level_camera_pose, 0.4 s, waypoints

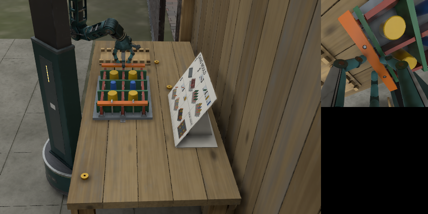R -163 945 1742, -1 100 0, -82 0 -57, 40, tips 0 -31 153, 20 12 155, -27 16 154. Base. Camera 1054, 3 58 82, 100 -5 0
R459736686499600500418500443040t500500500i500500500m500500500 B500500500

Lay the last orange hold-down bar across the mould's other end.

R459737685500600499418500443026t500502500i490495496m503498499
